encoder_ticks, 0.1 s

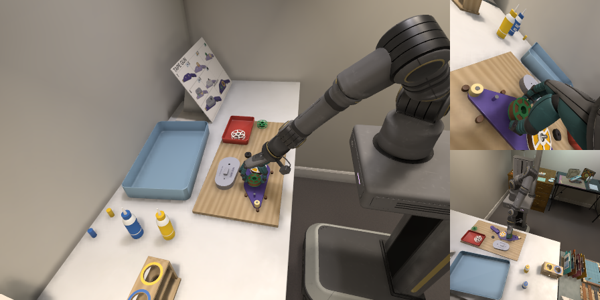R joints -57 45 -43 124 -35 -17 69, 474 105 51, 0 0 -100, 100 1 0, 40, tips 13 12 104, 18 65 105, 3 64 105. Torso joints 577. Base. Camera 372 649 662, 25 -72 -65, -96 -25 -9
1395,2557,1563,3460,1654,1857,2830,40,13,12,104,18,65,105,3,64,105,577,0,0,2048

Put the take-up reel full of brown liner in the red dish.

1445,2472,1581,3466,1605,1926,2839,25,13,21,103,18,60,104,3,60,104,577,0,0,2048
